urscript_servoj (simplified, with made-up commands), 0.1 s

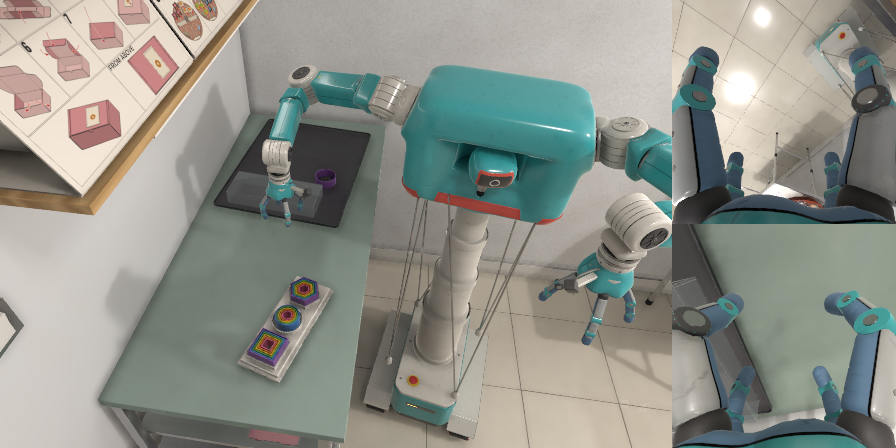R joints -46 68 26 125 71 -81 62, 174 -538 968, 0 1 -100, 62 -78 -1, 90, tips 0 -52 123, 52 0 123, 0 52 123, -52 0 123. L joints 87 54 -60 93 -81 104 -31, 474 213 1222, 0 0 -100, 0 -100 0, 126, tips 0 73 123, 73 0 123, 0 -73 123, -73 0 123. Torso joints 579. Base. Camera 1115 -58 1929, -68 -23 -69, -32 95 1
right: servoj([-0.8024, 1.1816, 0.4533, 2.1762, 1.2326, -1.4161, 1.0764])
right: rq_move(72)
right: set_thumb([0.000, -0.052, 0.123])
right: set_index([0.052, 0.000, 0.123])
right: set_middle([0.000, 0.052, 0.123])
right: set_ring([-0.052, 0.000, 0.123])
left: servoj([1.5143, 0.9461, -1.0463, 1.6314, -1.4167, 1.8098, -0.5380])
left: rq_move(0)
left: set_thumb([0.000, 0.073, 0.123])
left: set_index([0.073, 0.000, 0.123])
left: set_middle([0.000, -0.073, 0.123])
left: set_ring([-0.073, 0.000, 0.123])
set_torso([0.579])
set_base([0.000, 0.000, 0.0000])

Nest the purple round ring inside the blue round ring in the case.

right: servoj([-0.9303, 1.0349, 0.5860, 2.1744, 1.2076, -1.4435, 0.9069])
right: rq_move(71)
right: set_index([0.053, 0.000, 0.123])
right: set_middle([0.000, 0.053, 0.123])
left: servoj([1.5125, 0.9469, -1.0465, 1.6340, -1.4182, 1.8077, -0.5373])
set_torso([0.580])
set_base([0.000, 0.000, 0.0002])
